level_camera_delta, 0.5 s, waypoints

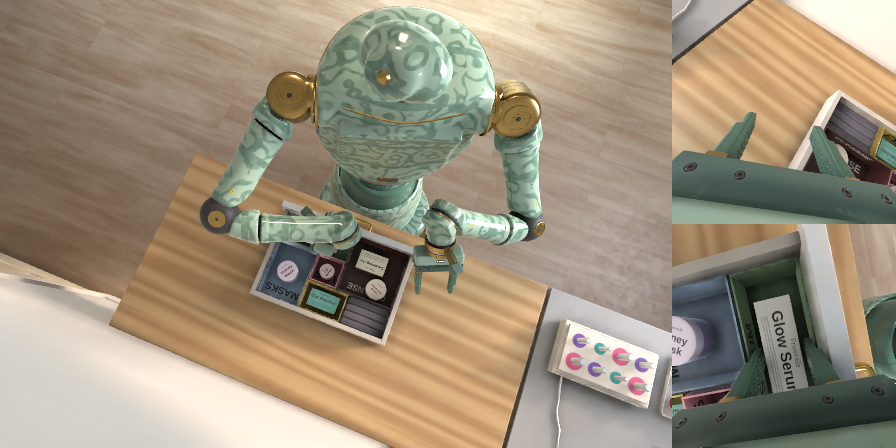R -58 1274 289, -33 94 13, 36 0 93, 49. L 235 1156 134, 2 77 -64, -100 0 -3, 69. Base. Camera 2094, -1 97 25, 100 1 0

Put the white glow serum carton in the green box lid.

R500499500500500500498 L500500500 B500500500
